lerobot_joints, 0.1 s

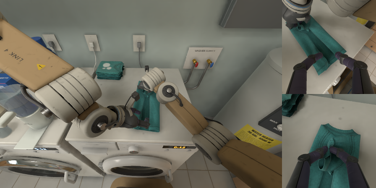R joints 48 -12 -40 71 0 -79 123, 584 1 37, 64 11 -76, 18 -98 0, 1, tips 0 -9 146, 0 8 145. L joints 114 9 -109 135 -57 -38 -100, 355 13 93, 51 -46 -73, -67 -75 1, 30, tips 0 23 146, 0 -23 147. Torso joints 458. Base. Head 3 46. Camera 106 5 478, 69 4 -72, 5 -100 0
{"right_j1.pos": 47.7, "right_j2.pos": -11.6, "right_j3.pos": -40.4, "right_j4.pos": 71.2, "right_j5.pos": 0.4, "right_j6.pos": -79.0, "right_j7.pos": 123.2, "right_grip.pos": 0, "right_thumb_x.pos": 0.0, "right_thumb_y.pos": -9.5, "right_thumb_z.pos": 145.7, "right_index_x.pos": 0.0, "right_index_y.pos": 7.6, "right_index_z.pos": 145.1, "left_j1.pos": 113.7, "left_j2.pos": 8.8, "left_j3.pos": -109.3, "left_j4.pos": 135.2, "left_j5.pos": -56.7, "left_j6.pos": -38.1, "left_j7.pos": -100.2, "left_grip.pos": 24, "left_thumb_x.pos": 0.0, "left_thumb_y.pos": 23.4, "left_thumb_z.pos": 145.8, "left_index_x.pos": 0.0, "left_index_y.pos": -23.3, "left_index_z.pos": 146.8, "t1.pos": 457.5, "forward.pos": 0.0, "left.pos": 0.0, "turn_left.pos": 0.0, "pan.pos": 2.9, "tilt.pos": 45.8}

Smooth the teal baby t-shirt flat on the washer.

{"right_j1.pos": 47.6, "right_j2.pos": -11.7, "right_j3.pos": -39.6, "right_j4.pos": 71.3, "right_j5.pos": -1.3, "right_j6.pos": -78.7, "right_j7.pos": 123.2, "right_grip.pos": 0, "right_thumb_x.pos": 0.0, "right_thumb_y.pos": -0.5, "right_thumb_z.pos": 141.2, "right_index_x.pos": 0.0, "right_index_y.pos": -4.9, "right_index_z.pos": 139.6, "left_j1.pos": 113.6, "left_j2.pos": 8.9, "left_j3.pos": -109.3, "left_j4.pos": 135.1, "left_j5.pos": -56.6, "left_j6.pos": -38.2, "left_j7.pos": -100.3, "left_grip.pos": 24, "left_thumb_x.pos": 0.0, "left_thumb_y.pos": 23.7, "left_thumb_z.pos": 146.2, "left_index_x.pos": 0.0, "left_index_y.pos": -23.4, "left_index_z.pos": 147.0, "t1.pos": 457.9, "forward.pos": 0.1, "left.pos": -0.2, "turn_left.pos": 0.0, "pan.pos": 2.9, "tilt.pos": 45.8}
